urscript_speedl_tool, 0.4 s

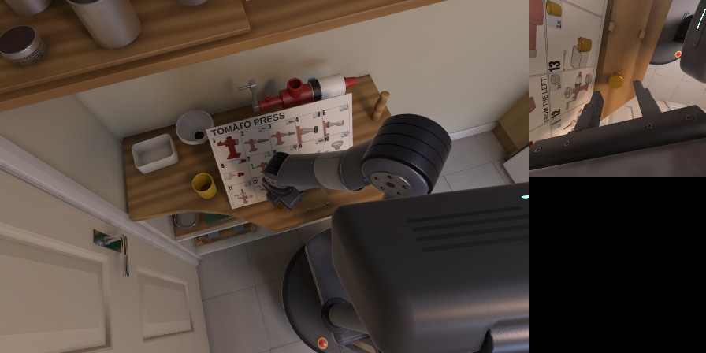R -8 886 310, -1 100 0, 71 1 -71, 48. Base. Camera 974, -6 91 40, 100 7 0

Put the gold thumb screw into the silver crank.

speedl(in_tool([-0.001, -0.010, 0.071, -0.01, 0.02, 0.02]), a=5)
rq_move(144)
set_base([0.000, 0.000, 0.000])
